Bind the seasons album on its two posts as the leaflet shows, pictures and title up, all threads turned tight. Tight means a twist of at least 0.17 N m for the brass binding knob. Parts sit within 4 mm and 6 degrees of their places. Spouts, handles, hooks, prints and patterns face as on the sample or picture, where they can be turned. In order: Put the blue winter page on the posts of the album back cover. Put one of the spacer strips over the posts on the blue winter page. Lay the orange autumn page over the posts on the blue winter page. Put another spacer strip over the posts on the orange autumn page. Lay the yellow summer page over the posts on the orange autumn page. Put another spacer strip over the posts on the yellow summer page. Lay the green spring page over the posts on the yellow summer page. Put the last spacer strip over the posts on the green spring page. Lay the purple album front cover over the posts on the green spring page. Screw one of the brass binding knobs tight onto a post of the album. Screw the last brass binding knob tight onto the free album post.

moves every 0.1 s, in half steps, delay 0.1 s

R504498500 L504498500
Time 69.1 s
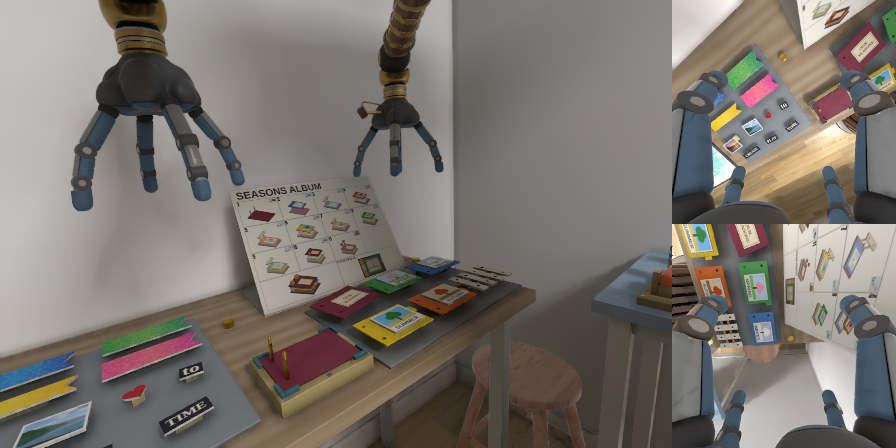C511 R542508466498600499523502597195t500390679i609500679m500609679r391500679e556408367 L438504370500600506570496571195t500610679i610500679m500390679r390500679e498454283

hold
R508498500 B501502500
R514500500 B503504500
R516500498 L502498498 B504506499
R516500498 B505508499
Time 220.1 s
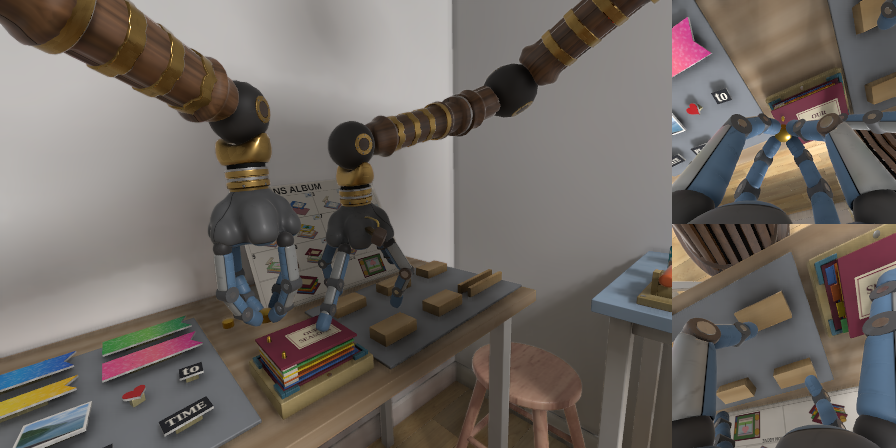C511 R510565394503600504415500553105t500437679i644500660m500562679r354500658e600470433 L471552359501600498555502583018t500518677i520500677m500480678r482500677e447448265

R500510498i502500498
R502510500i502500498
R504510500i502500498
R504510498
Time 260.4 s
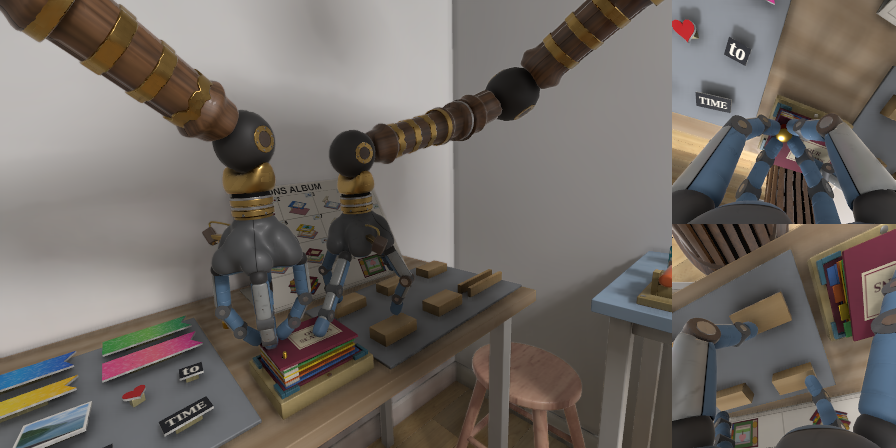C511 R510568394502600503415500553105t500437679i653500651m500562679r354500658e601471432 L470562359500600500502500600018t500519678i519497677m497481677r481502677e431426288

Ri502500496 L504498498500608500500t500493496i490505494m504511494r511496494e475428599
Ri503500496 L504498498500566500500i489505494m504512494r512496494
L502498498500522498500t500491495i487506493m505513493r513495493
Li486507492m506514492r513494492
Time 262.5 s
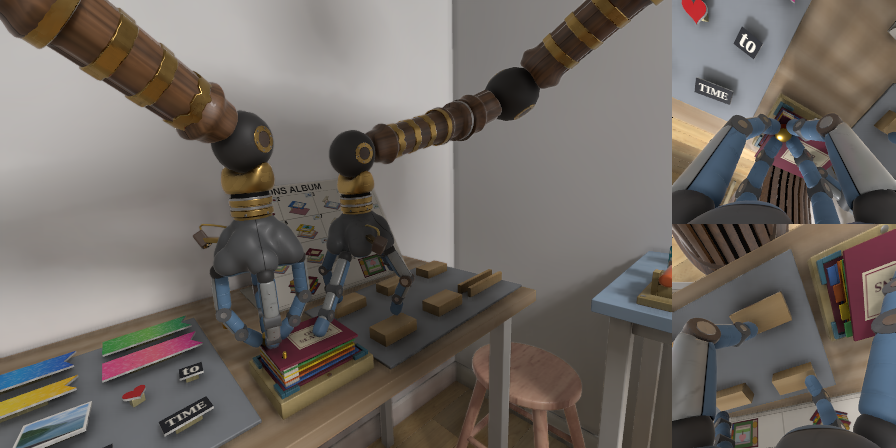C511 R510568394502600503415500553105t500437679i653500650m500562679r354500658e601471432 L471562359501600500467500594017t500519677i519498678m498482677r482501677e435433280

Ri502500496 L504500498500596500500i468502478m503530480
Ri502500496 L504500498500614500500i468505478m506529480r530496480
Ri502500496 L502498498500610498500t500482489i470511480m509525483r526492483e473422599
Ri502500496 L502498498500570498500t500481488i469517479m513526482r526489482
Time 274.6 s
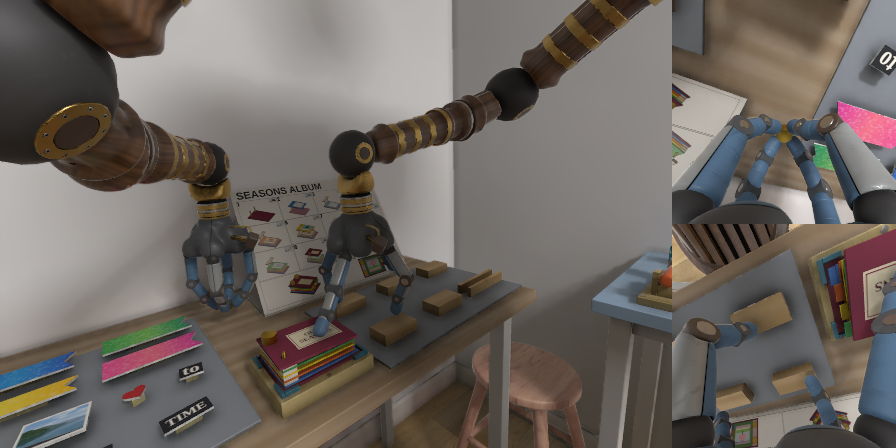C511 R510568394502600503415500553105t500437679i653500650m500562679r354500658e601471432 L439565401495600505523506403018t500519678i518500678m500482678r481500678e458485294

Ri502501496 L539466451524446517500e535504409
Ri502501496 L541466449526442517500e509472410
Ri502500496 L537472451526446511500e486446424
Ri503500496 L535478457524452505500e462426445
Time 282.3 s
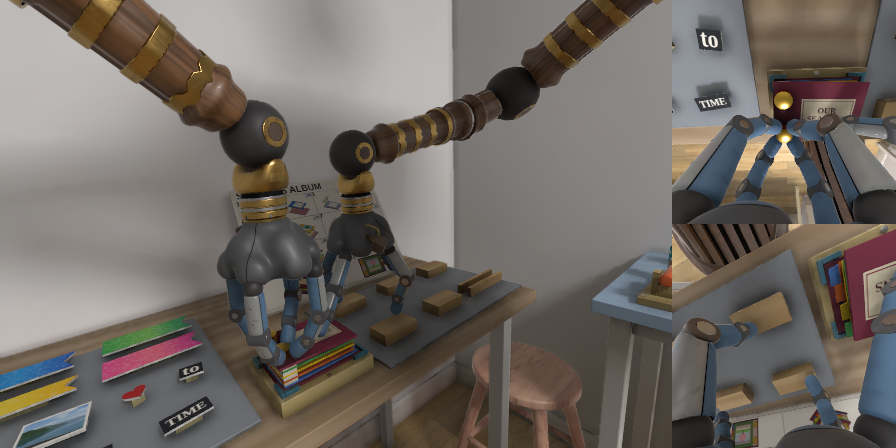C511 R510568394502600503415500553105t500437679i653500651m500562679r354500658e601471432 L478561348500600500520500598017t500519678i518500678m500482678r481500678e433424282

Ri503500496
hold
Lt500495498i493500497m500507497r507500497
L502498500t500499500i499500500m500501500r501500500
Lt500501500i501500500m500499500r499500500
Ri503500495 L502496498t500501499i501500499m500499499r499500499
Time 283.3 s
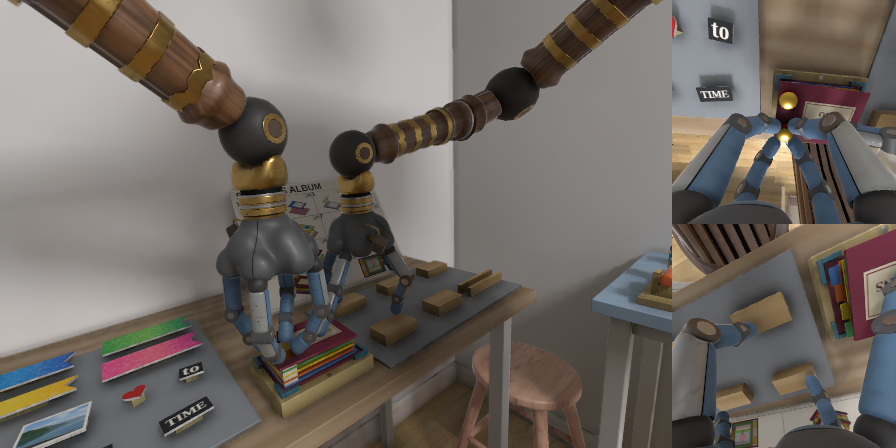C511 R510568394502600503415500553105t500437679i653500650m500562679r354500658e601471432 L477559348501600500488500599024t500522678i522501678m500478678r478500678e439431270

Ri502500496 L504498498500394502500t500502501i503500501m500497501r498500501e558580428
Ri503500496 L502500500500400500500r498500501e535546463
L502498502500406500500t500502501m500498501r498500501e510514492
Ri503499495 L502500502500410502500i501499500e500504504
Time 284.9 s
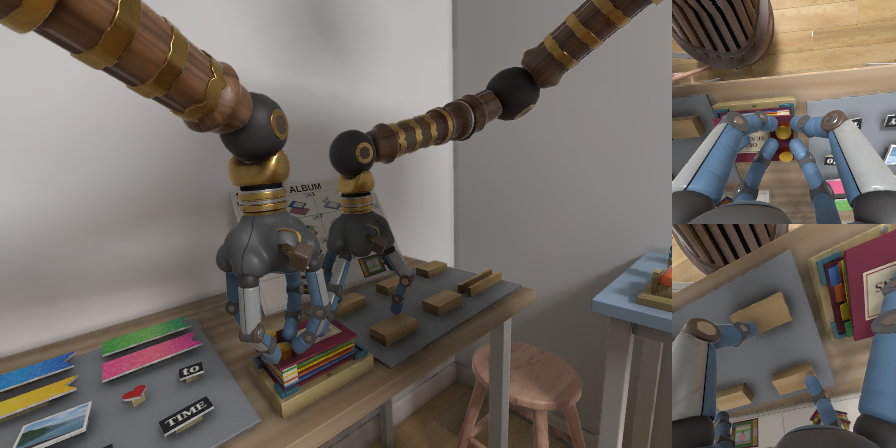C511 R510568394502600503415500553105t500437679i653500651m500562679r354500658e601471432 L477559348500600500491500400032t500526679i525500678m500475679r475500679e447442260

Ri503500495 L504498498500408500500e498498504
Ri503500495 L502498498500408500500e498498502
Ri502500496 L502498500500410500500e498500502
Ri502500496 L502498500500410500500e498500502
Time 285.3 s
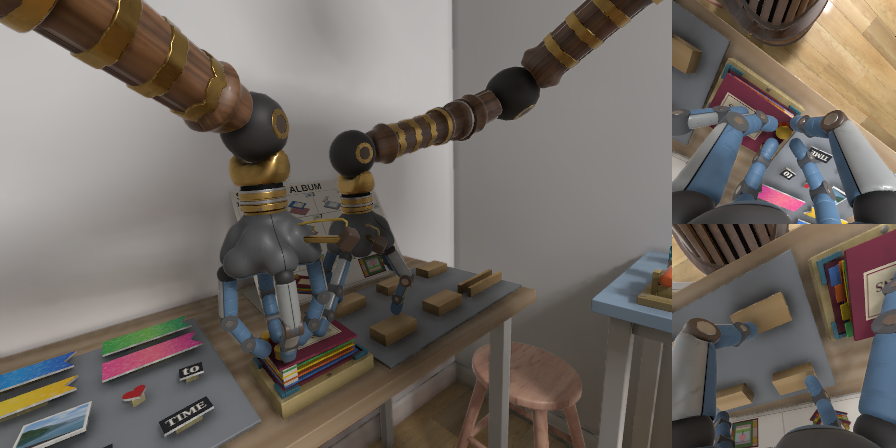C511 R510568394502600503415500553105t500437679i653500650m500562679r354500658e601471432 L477559348500600500559500419032t500526679i525500678m500475679r475500679e447442260

Ri502500496 L502498498500408500500e498498502
Ri502500496 L502498498500408500500e498496500
Ri502500496 L504500498500408500500e498498504
Ri502500496 L502504500500408500500e498502504
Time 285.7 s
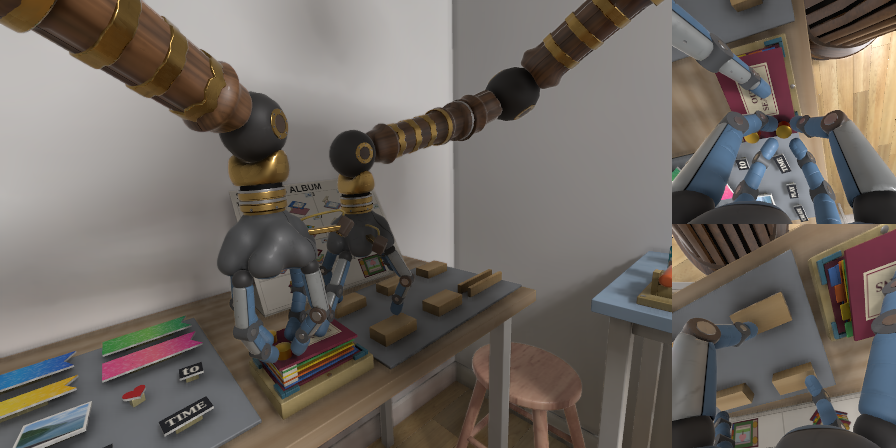C511 R510568394502600504415500553105t500437679i653500651m500562679r354500658e601471432 L478559348501600500597499477032t500526679i525500678m500475679r475500679e447442260

Ri502500496 L502506500500410500500e500506504
Ri502500496 L502506498500410500500e502506502
Ri502500496 L502508498500412502500t500498500i499500500m500502500r502500500e500504502
Ri503500496 L502506498500444502500t500495500i496500500m500505500r505500500e500504504
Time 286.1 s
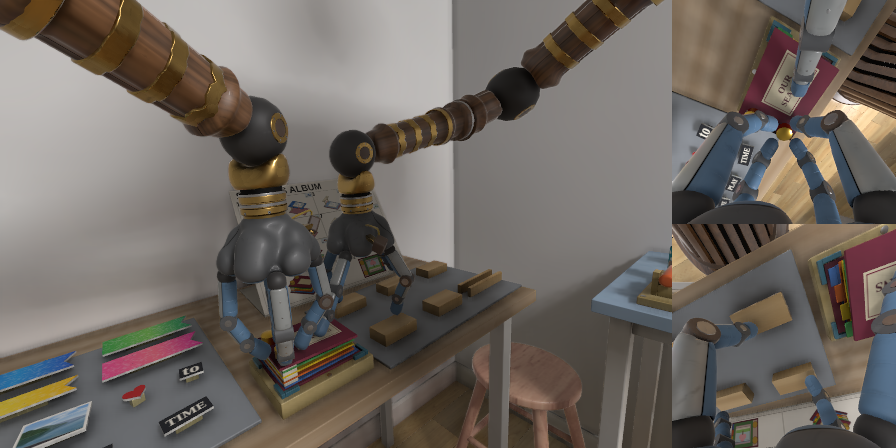C511 R510568394502600503415500553105t500437679i653500651m500562679r354500658e601471432 L477561348501600500589500546032t500526679i525500678m500475679r475500679e447443260

L504500498500482500500t500495500
Lt500495500i496500500m500505500r505500500
L502498500500500500500t500499500i498500500m500501500r501500500
Lt500497498i495500498m500506497r505500497
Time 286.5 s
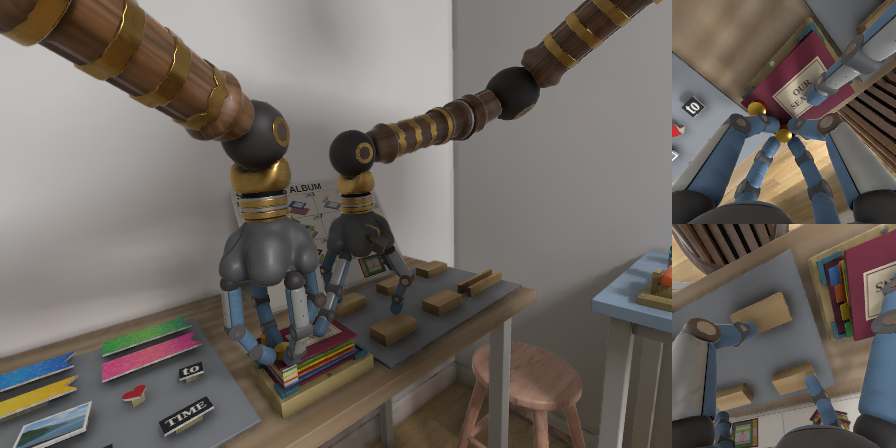C511 R510568394502600503415500553105t500437679i653500651m500562679r354500658e601471432 L478561348501600500580500560021t500520679i521500679m500480679r480500679e448444260

Lt500493496i490500495m500511494r510500494
Lt500492496i489500494m500513494r512500494
L502498498500506500500m500511494
L502498498500546500500t500494497i493500496m500508496r508500496e467462537
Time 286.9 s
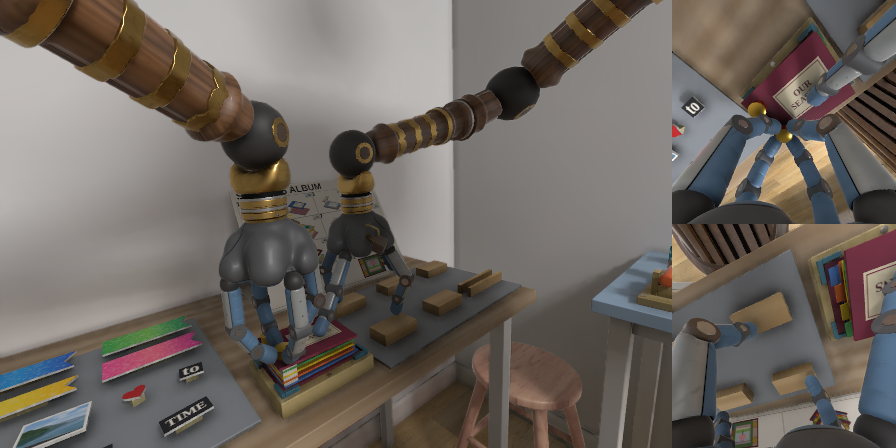C511 R510568394502600503415500553105t500437679i653500651m500562679r354500658e601471432 L478561348501600500581500558018t500519678i519500678m500482678r482500678e447443261

L502498498500590500500e440426574
L502498500500612500500i492500496m500509496r509499496e433410598
L502498500502614500500t500493496i490501495m500511494r510499495
L502496500502606500500t500492496i489501494m500512493r512499494e468444569
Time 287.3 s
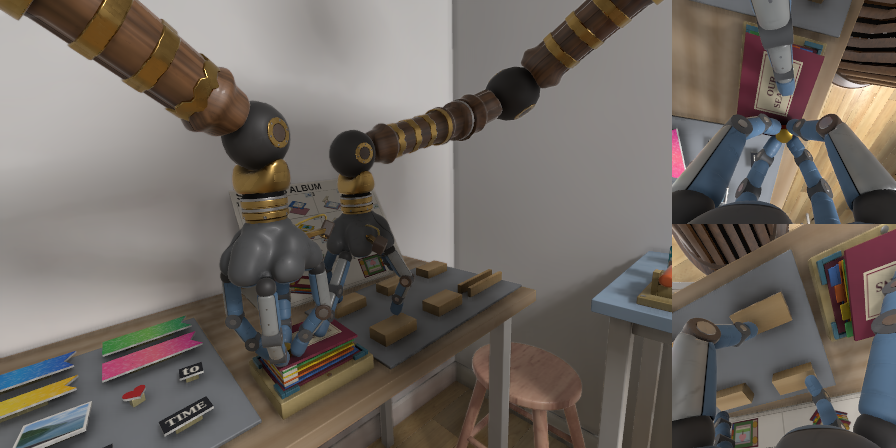C511 R510568394502600503415500553105t500437679i653500650m500562679r354500658e601471432 L478561348500600500599500484018t500519678i519500677m500482678r482500678e434426279

L502496498500598500500i488501494m500513493r513500493e489480530
L502496498500594498500t500491495e498494504
L502496498500592498500e500498502
L502498498500592500500e498498504
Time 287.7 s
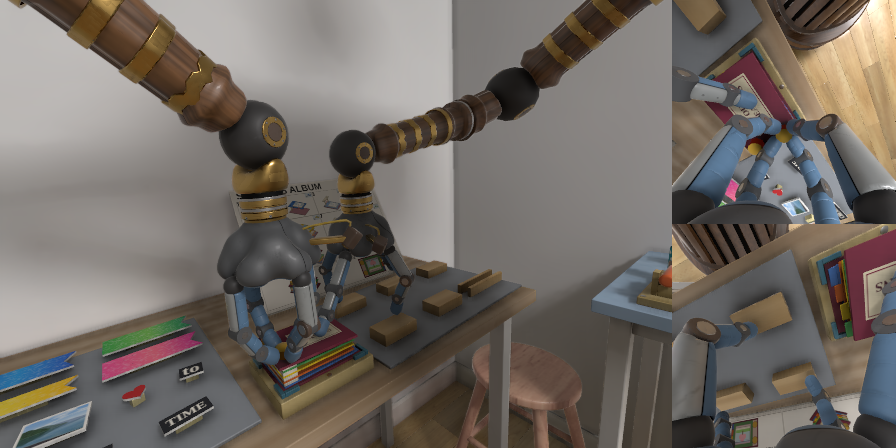C511 R510568393502600504415500553105t500437679i653500650m500562679r354500658e601471432 L478561348501600500562499421017t500519678i519500678m500482678r482500678e433424282

L502498500500592502500e498500502
Ri502500496 L502496500500592500500e500500500
Ri502500496 L502498498500592500500e500500500
Ri502500496 L502498498500592500500e498498502
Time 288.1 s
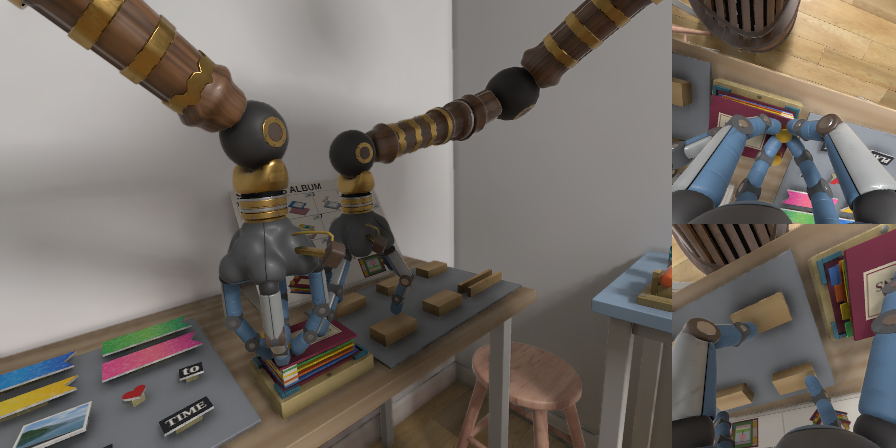C511 R510568394502600503415500553105t500437679i653500650m500562679r354500658e601471432 L478561348501600500495500400017t500519678i519500678m500482678r482500678e433424282

Ri502500496 L502496498500592500500e498498506
Ri502500496 L502496498502592500500e500498504
Ri502500496 L502496498502592500500e500496500
Ri502500496 L502496498500592502500e500502504
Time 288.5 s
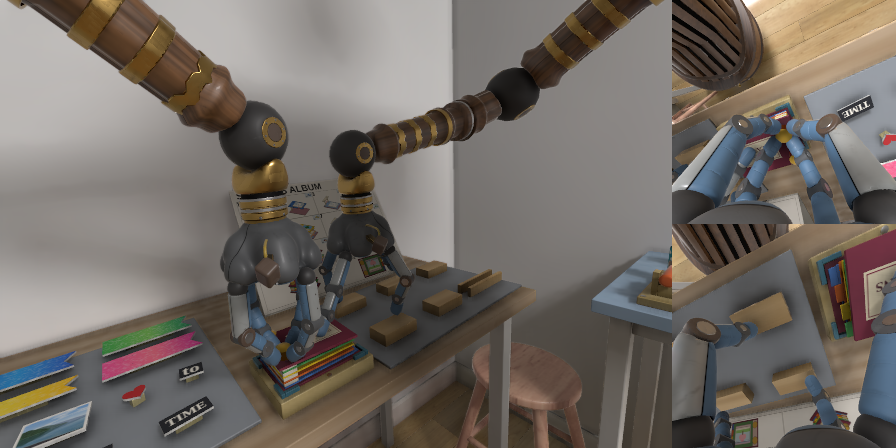C511 R510568394502600503415500553105t500437679i653500650m500562679r354500658e601471432 L478561348501600500431501428017t500519678i519500678m500482678r482500678e433424282

Ri502500496 L502498498500592502500e500504506
Ri502500496 L502498498500592500500e500500500
Ri502500496 L502496498500592500500e500498500
Ri502500496 L502496498500592500500e498496500
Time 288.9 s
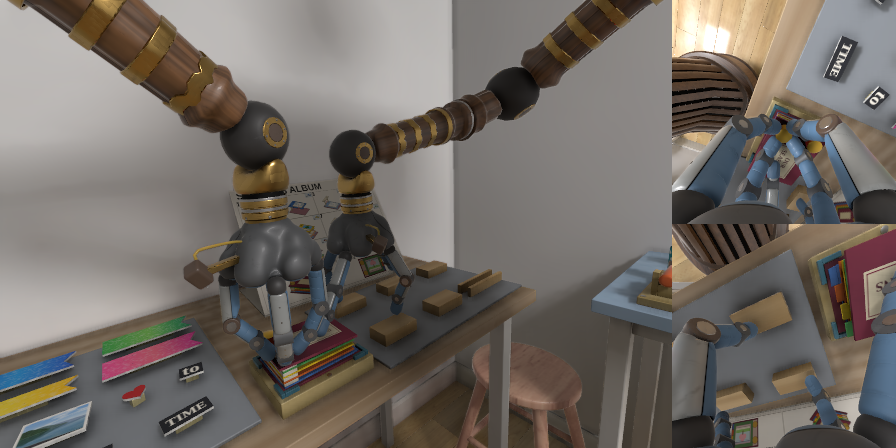C511 R510568394502600504415500553105t500437679i653500650m500562679r354500658e601471432 L478561348501600500400500491018t500519678i519500678m500482678r482500678e433424282

Ri502500496 L502496498500594500500e498496500
Ri502500496 L502496500502594500500e500498500
Ri502500496 L502496500502592500500e500498500
Ri502500496 L502498498500592500500e498498504
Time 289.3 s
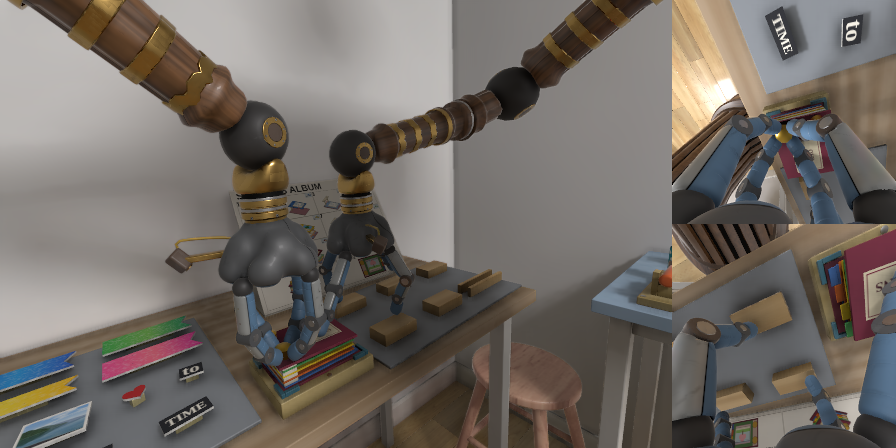C511 R510568394502600503415500553105t500437679i653500650m500562679r354500658e601471432 L478561348501600500419501559018t500519678i519500678m500482678r482500678e433424282

Ri502500496 L502498498500592502500e498500506
Ri502500496 L502496498502592502500e500498500
Ri502500496 L502496498500592500500e500500502
Ri502500496 L502496498500592500500t500492496m502513493r512499493e500500504
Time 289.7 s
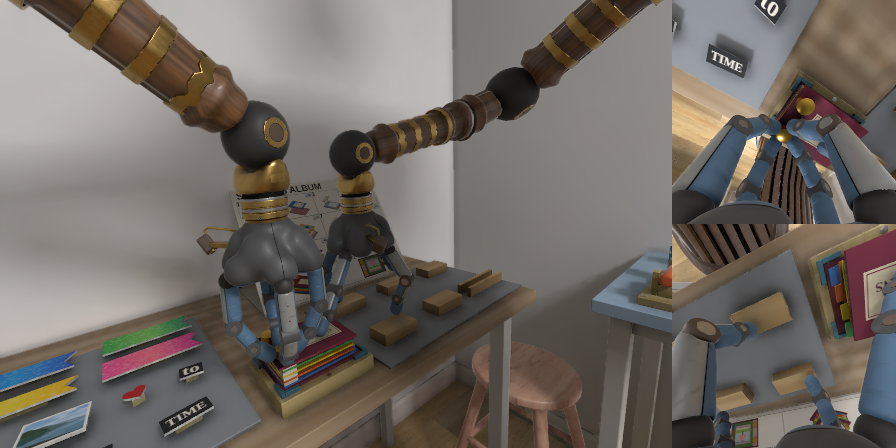C511 R510568394502600503415500553105t500437679i653500651m500562679r354500658e601471432 L478561348500600500478500598017t500519678i519500678m500482678r482501678e433424282

Ri502500496 L502496498500592500500e500500502
Ri502500496 L502496498500592500500e500498498
Ri502500496 L502496500502574500500e500496498
Ri502500496 L502498500502536500500
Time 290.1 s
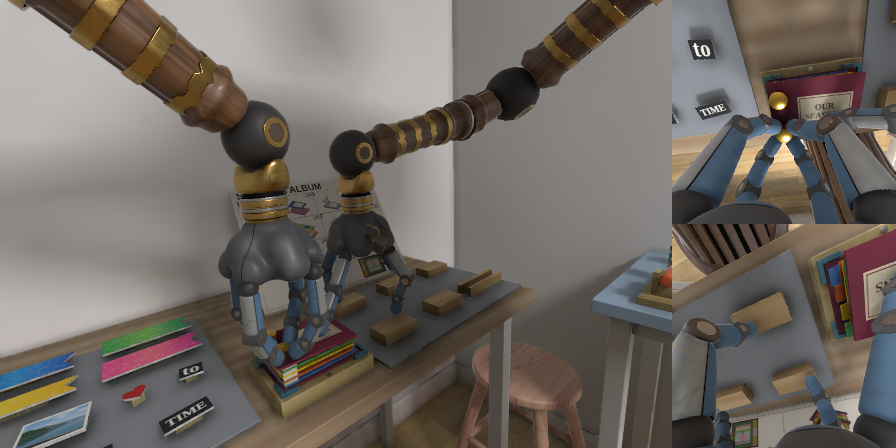C511 R510568394502600503415500553105t500437679i653500651m500562679r354500658e601471432 L478561348500600500542500591018t500519678i519500678m501482678r482500678e433424282

Ri502500496 L502498498500510500500
Ri502500496 Lt500493497i490501495m500510495r510499495e500500500
Ri502500496 Lt500494497i492501496m500508496r508499496
Ri502500496
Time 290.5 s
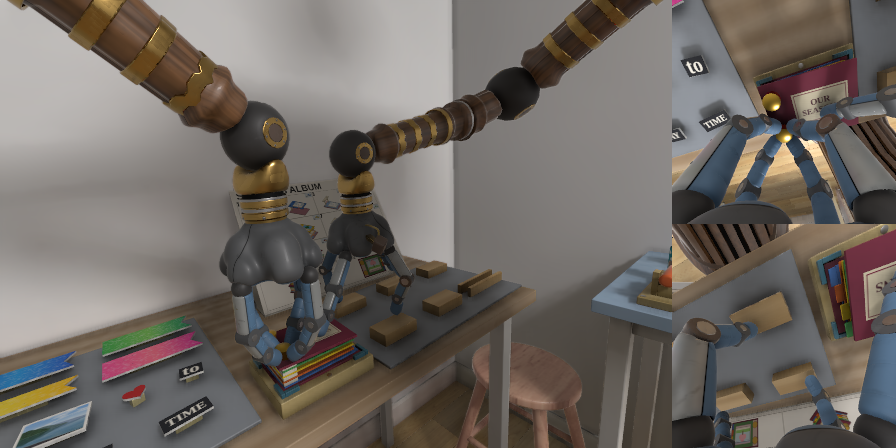C511 R510568394502600503415500553105t500437679i653500651m500562679r354500658e601471432 L478561348500600500546500589018t500519678i519500678m500482678r482500678e433424282

Ri502500496 Li492500496
Ri502500496
Ri502500496 L502496498
Ri502500496
Ri502500496
Ri502500496
Ri503500496
Lt500495498i494500497m500506497r506500497
L502494500t500498499i498500499m500502499r502500499
Lt500501500i501500500m500499500r499500500
L502494498i501500500m500499500
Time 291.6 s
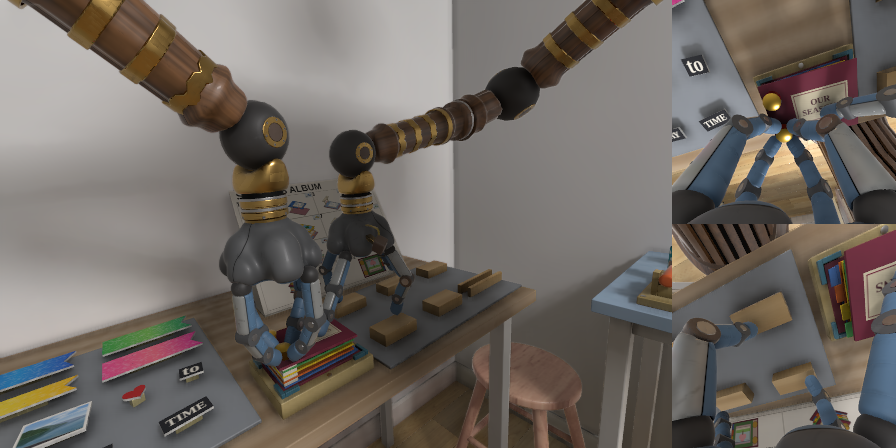C511 R510568394502600503415500553105t500437679i653500651m500562679r354500658e601471432 L478561348500600500546500589020t500520679i520500678m500481679r480500678e433424282

L502492498500494500500t500502500i502500500m500498500r499500500
L502490498500454500500t500502500i502500500m500498500r498500500
L504488498500410500500t500504500i503500500m500496500r496500500e540558417
L504492498500388500500e557584402
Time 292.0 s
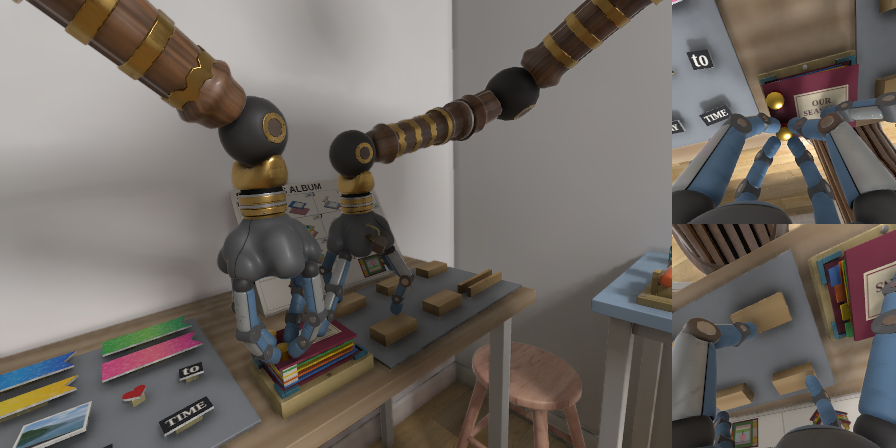C511 R510568394502600503415500553105t500437679i653500650m500562679r354500658e601471432 L477560348500600500523500597024t500522679i522500678m500479679r478500679e438429272

Ri502499496 L504496498500386500500i502500500m500497500e566590414
Ri502499496 L504498500500394502500i502500500m500498500r498500500e543558451
Ri503499495 L502498500498404502500m500498500e514522488
Ri503499495 L502500502498408500500i502500501e500504502
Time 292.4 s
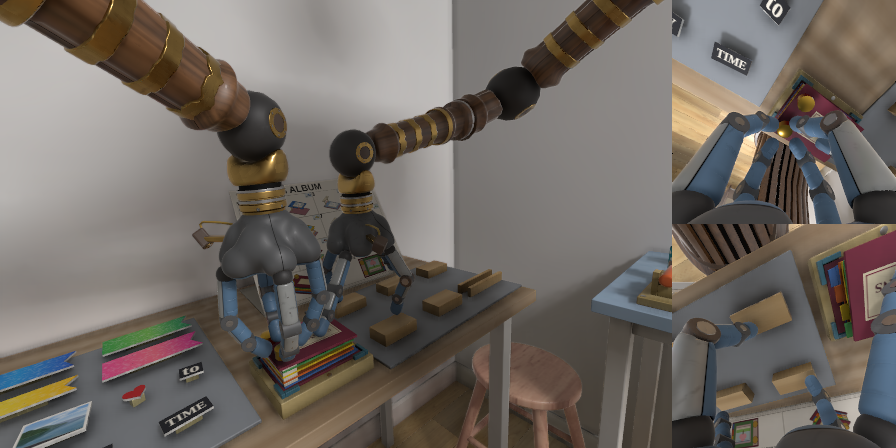C511 R510568393502600504415500553105t500437679i652500651m500562679r354500658e601471432 L478559348501600500442500582030t500525679i524500678m500475678r475500678e447442260

Ri503500495 L502500500500408500500e498498504
Ri502500496 L504498498500408502500e496496504
Ri502500496 L504498498500408502500e498500504
Ri502500496 L502498498500408500500t500501500e498498502
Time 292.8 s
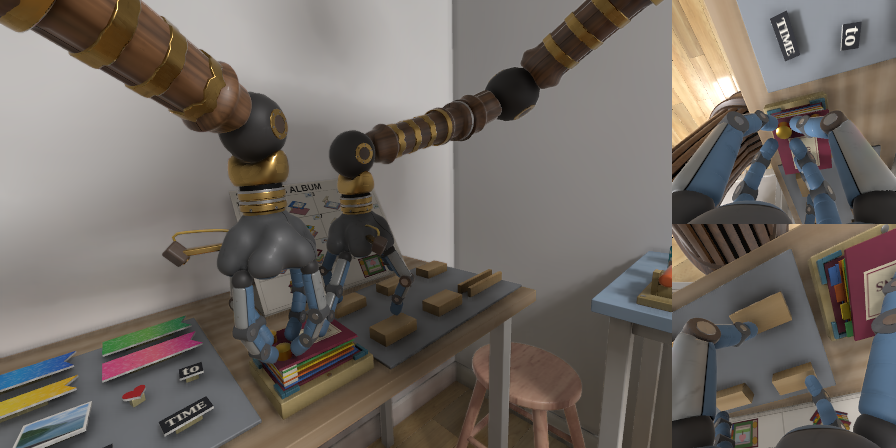C511 R510568394502600503415500553105t500437679i653500650m500562679r354500658e601471432 L478559348500600500401500515031t500525679i526500679m500474679r475500678e447442260

Ri502500496 L502500498500408500500e498500504
Ri502500496 L502498500500408500500e498500504
Ri502500496 L502498500500408500500e498500504
Ri502500496 L502498498498408500500e496498504
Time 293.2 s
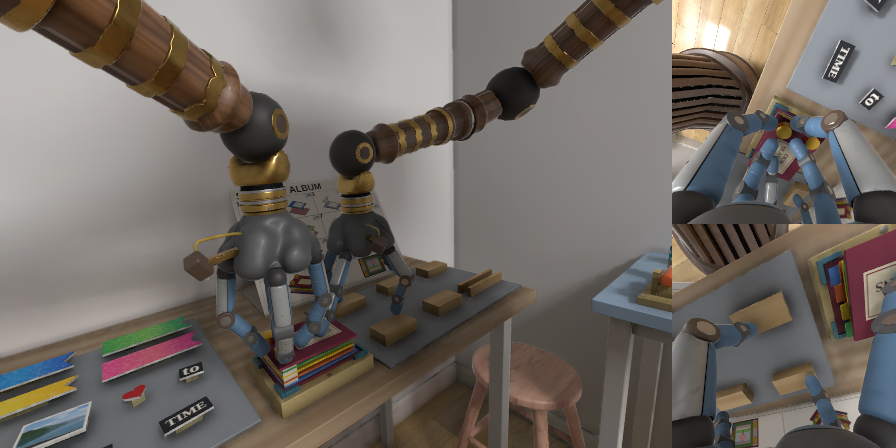C511 R510568394502600503415500553105t500437679i653500650m500562679r354500658e601471432 L478559348500600500411500454032t500526679i526500679m500474679r475500678e447442260

Ri502500496 L504498498500408500500e498498502
Ri502500496 L502498500500408500500e498500506
Ri502500496 L502498500500408500500e496498504
Ri502500496 L502500498500408500500e498498504
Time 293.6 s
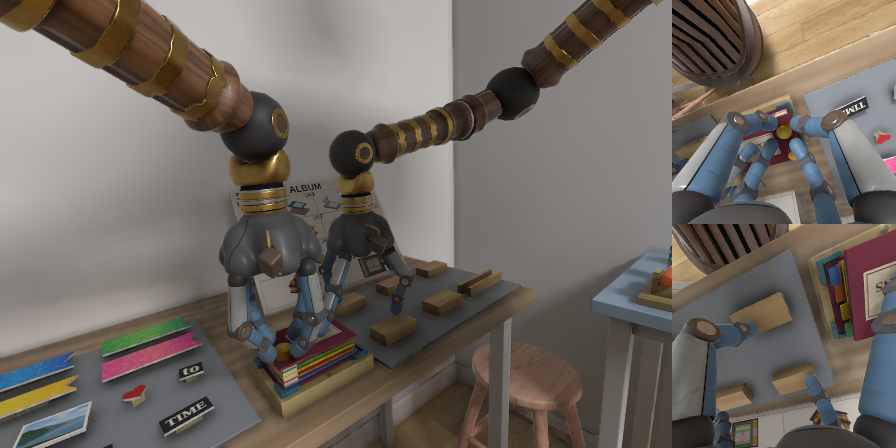C511 R510568394502600504415500553105t500437679i653500651m500562679r354500658e601471432 L477559348500600500464500407032t500526679i526500679m500474679r475500678e447442260

Ri502500496 L502500498500408500500e498498502
Ri502500496 L502498498500408500500e498498502
Ri502500496 L504498500500408500500e496498506
Ri502500496 L504498500500408500500e498500506
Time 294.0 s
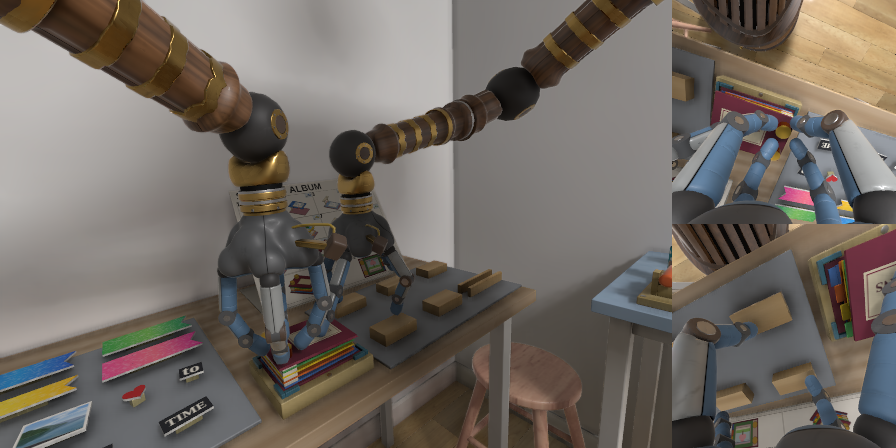C511 R510568394502600503415500553105t500437679i653500651m500562679r354500658e601471432 L477559348500600500534500406032t500526679i526500679m500474679r475500678e447442260

Ri502500496 L502498498500408500500e500500502
Ri502500496 L502498498500408500500e498498500
Ri502500496 L502498498500408500500e498498502
Ri502500496 L502500500500408500500e498498500
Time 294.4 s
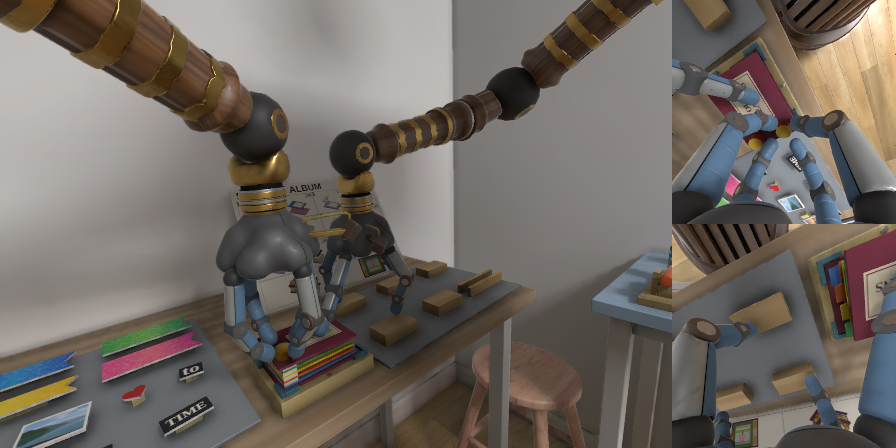C511 R510568394502600503415500553105t500437679i653500651m500562679r354500658e601472432 L478559348500600500587500451032t500526679i526500679m500474679r475500678e447442260

Ri502500496 L502502500500408500500e500502502
Ri502500496 L504504498500408500500e500502502
Ri502500496 L502506498500408500500e500504504
Ri502500496 L502508498500408500500e500506504
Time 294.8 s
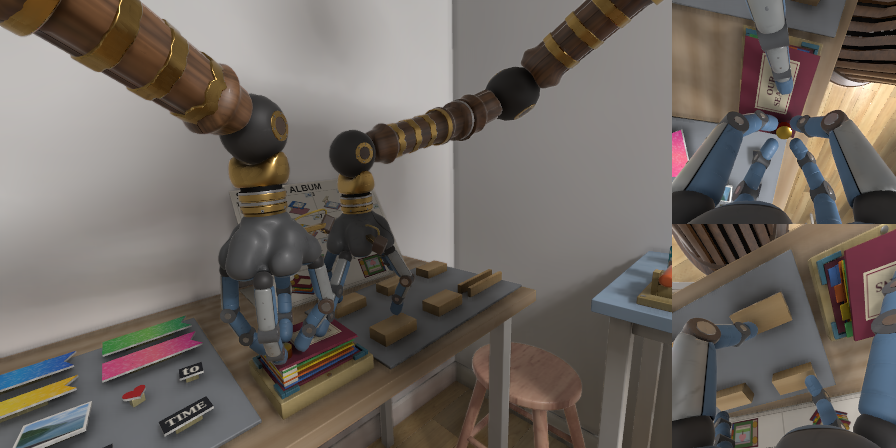C511 R510568394502600503415500553105t500437679i653500651m500562679r354500658e601471432 L478560348501600500598499521032t500526679i526500679m500474679r475500678e447443260

Ri502500496 L502506498500426500500t500495500i495500500m500504500r504500500e500504504
Ri502500496 L502502498500464502500
Ri503500496 Lt500495500i494500500m500504500r504500500
L504498500500500500500t500496500i495500500m500505500r505500500
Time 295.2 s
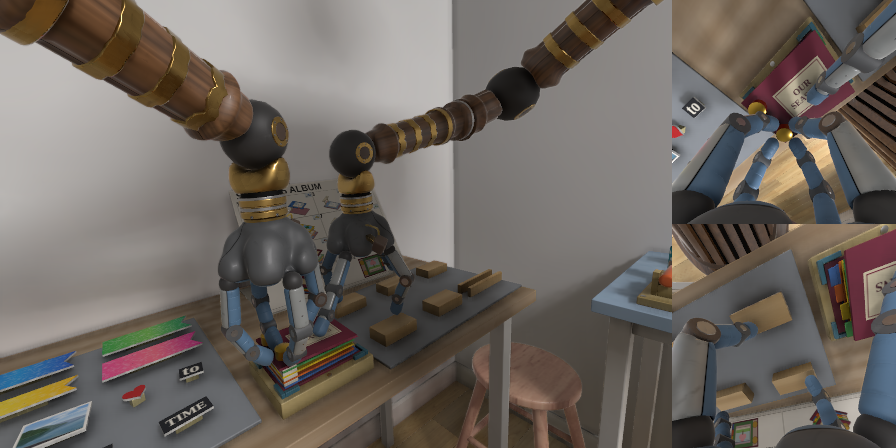C511 R510568394502600503415500553105t500437679i653500651m500562679r354500658e601471432 L478561348500600500580500560025t500522679i522500679m500477679r478500679e448444260

Lt500498499i496500498m500503499r503500499
L502498498t500495497i492500495m500507496r507500496
Lt500494496i490500494m500509495r509500495
Lr508500495
L502498498500522500500m500507496e481478521
